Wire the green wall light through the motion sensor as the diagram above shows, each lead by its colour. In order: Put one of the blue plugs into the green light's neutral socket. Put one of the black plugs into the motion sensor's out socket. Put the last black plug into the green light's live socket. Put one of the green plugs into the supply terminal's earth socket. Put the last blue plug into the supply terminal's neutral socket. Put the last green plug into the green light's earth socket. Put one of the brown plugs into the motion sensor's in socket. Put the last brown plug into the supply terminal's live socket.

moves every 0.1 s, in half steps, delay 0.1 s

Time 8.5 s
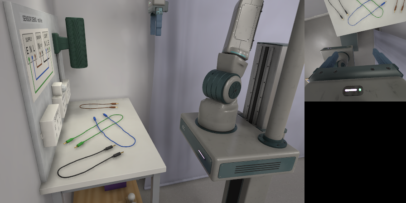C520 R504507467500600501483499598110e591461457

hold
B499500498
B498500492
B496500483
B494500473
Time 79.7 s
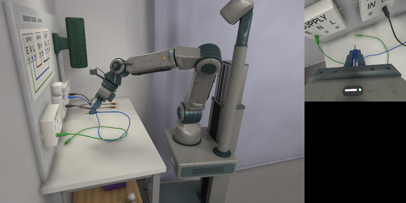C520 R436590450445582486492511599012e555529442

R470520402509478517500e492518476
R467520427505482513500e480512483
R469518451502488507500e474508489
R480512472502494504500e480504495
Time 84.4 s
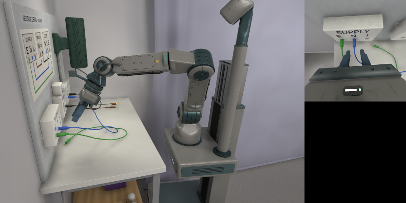C520 R428586426451585480463500593032e546532438

R440562586485484524504
R429576574481488537500
R432578565481490537500
R442576552484494531500
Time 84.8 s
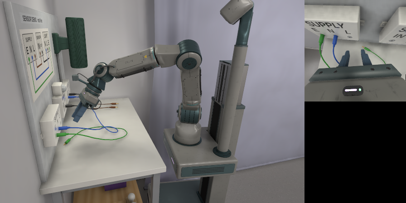C520 R419596443446578469451501587036e535525451

R449574542488496524500
R462564525493498516500e437532484
R475550515497498509500e454532476
R489526506
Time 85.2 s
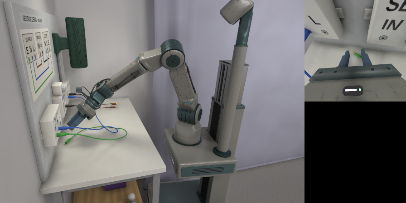C520 R409611451435565460448501585036e520527456

R496510504
hold
hold
R499510499500490500500
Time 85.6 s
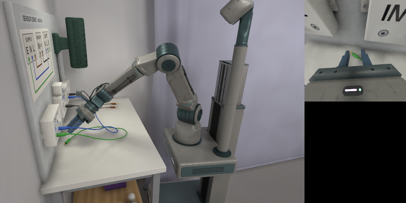C520 R407614452435564459447500585036e517529454

R496522496500480500500
R494532494500470500500
R494536492500464500500
R497538494500462500500
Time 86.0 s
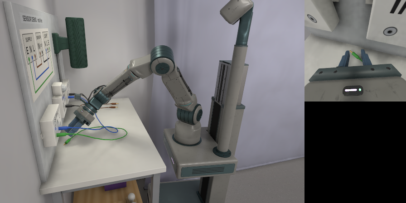C520 R406619451441564450435500576036e512532454

R496538496500466500500
R500532497500474500500
R500524497500482500500
R500514500
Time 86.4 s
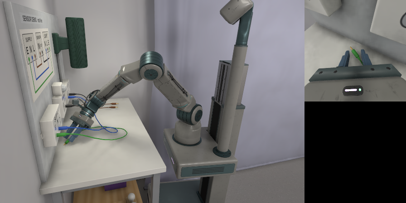C520 R406626451454564439421500561036e501538456

Re494508494
hold
hold
hold
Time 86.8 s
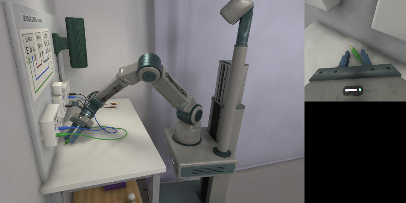C520 R406627450455564438419500559036e499540455

R499500499
R496500496501500501464
hold
hold
hold
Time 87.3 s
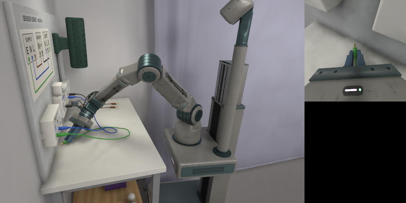C520 R405627450455564438419499559012e499540455

hold
hold
hold
hold
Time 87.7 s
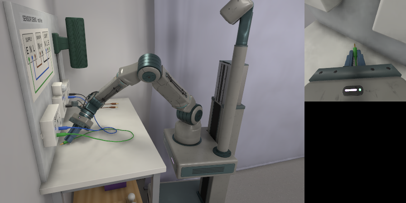C520 R405627450455564438419499559012e499540455

R504486501500508500500
R507472504499520499500
R513456507497532500500
R514450508499540501500
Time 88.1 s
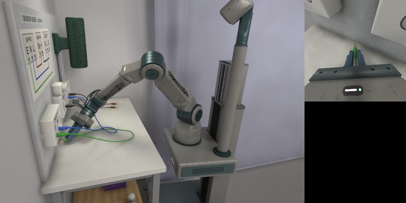C520 R406624450450564442425500566012e503538455

R517442508500548503500e592450497
R521438507500554506500e603450499
R530432506500556508500e612450507
R540430508500556511500
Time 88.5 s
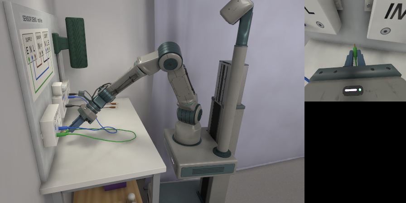C520 R409614452434563459446499584012e519528455

R548430510506550511500
R553434512511546508500
R554438519517540500500
R554448530521534487500e539456618
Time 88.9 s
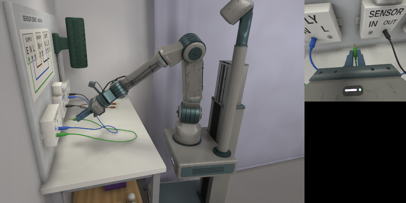C520 R420598454419558490483492598012e541519460

R549454547525528474500e509462636
R545462568525522463500e494476613
R541468584522518454500e490488577
R529478608510514452500
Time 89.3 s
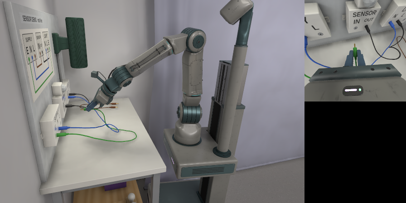C520 R430589464431571515498478598012e546512483

R517488621500510453500
R503492630492506462500
R494496630488502472500
R482498629484496482500
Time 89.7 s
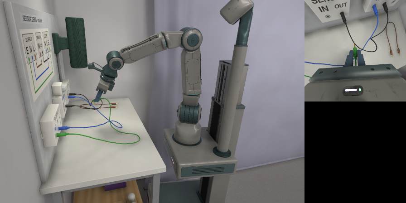C520 R433587488456588518498479598012e543512490

R475502628483492492500
R462502624483488503500
R452504617483484515500
R436506610484480526500
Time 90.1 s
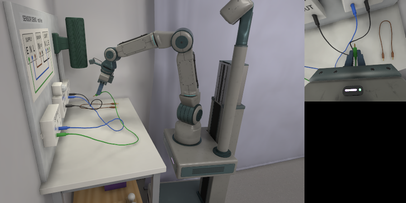C520 R427588513460592504491492599012e535513488

R424508602484478537500
R410512588485478544500
R400520570485480547500
R398526543490486540500e412540537
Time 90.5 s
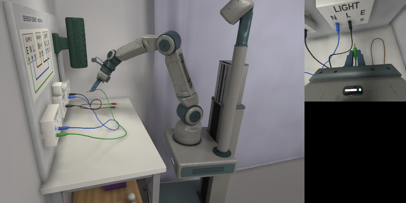C520 R412590532440579486477499597012e521517493

R409526520492490531500e423540526
R431520500495494520500
R452516493497496511500
R474510492
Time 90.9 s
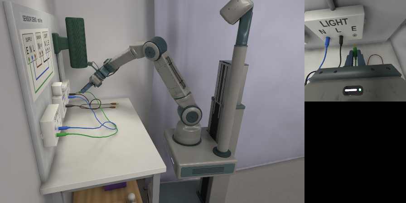C520 R395595536427565478471500596012e505525499

hold
hold
hold
hold
R490492499499500501500
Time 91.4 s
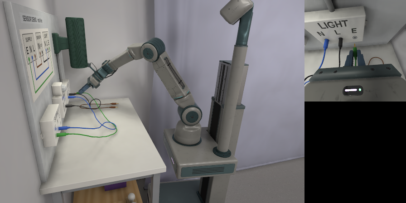C520 R393596535427564478470499595012e503526499

R482486499
R476486496497500503500
R479492496
R482494496
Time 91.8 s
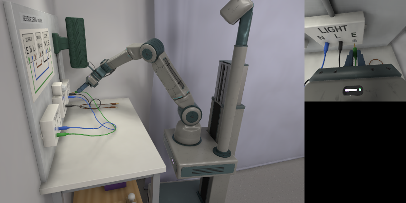C520 R390594535426564477470500595012e501527499

R483498495
R483500495
R481500493
R479500491500500503500
